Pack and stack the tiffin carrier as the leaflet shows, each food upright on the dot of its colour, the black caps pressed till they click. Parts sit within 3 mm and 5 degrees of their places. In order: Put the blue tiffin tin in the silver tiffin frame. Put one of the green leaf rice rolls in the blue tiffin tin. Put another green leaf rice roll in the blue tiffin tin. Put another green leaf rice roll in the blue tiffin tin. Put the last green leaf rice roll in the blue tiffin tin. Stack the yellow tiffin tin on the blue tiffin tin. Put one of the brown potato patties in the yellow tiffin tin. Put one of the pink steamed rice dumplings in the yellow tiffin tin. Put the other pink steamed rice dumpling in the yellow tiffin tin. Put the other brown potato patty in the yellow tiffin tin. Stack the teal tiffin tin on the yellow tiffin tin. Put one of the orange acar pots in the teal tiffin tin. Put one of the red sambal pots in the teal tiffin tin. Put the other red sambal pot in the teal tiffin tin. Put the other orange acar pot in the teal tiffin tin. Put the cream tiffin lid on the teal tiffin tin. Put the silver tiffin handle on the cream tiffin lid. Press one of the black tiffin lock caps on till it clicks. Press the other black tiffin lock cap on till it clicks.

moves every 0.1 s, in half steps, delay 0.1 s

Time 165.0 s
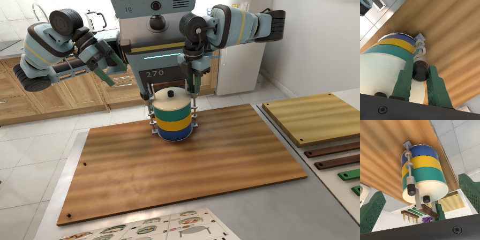C541 R437568399552585493513500599110e346566408 L506586392499600499570500429021e576542422

hold
hold
L500498500
L500500500501500498513
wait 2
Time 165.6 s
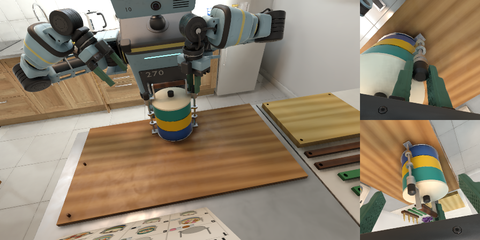C541 R437568399552585493513500599110e346566408 L506586392500600499570500429029e576542422

L500500500502500501500
hold
hold
L499476502e498482506
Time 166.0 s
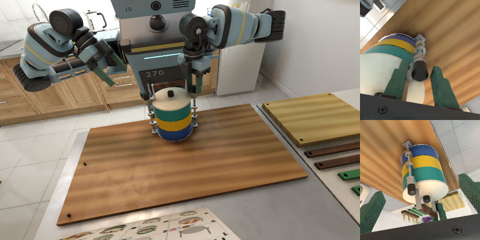C541 R437568399552585493513500599110e346566408 L506586392500600500570500429034e576542422

L502452504500500500536
L518444513
L539448525
L557454536
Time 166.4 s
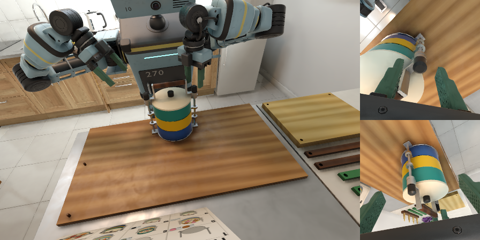C541 R437568399552585493513500599110e346566408 L507578394499600500570500429055e576538424

L568460546
L572466548e553494558
L570470547
L560478540
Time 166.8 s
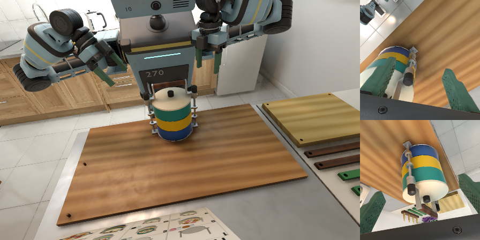C541 R437568399552585493513500599110e346566408 L521569403499600500570500429070e587537435

L546484529
L525490516
hold
hold
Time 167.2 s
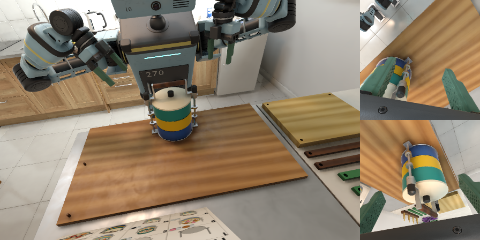C541 R437568399552585493513500599110e346566408 L531565410499600500570501429070e595538444

hold
hold
hold
hold
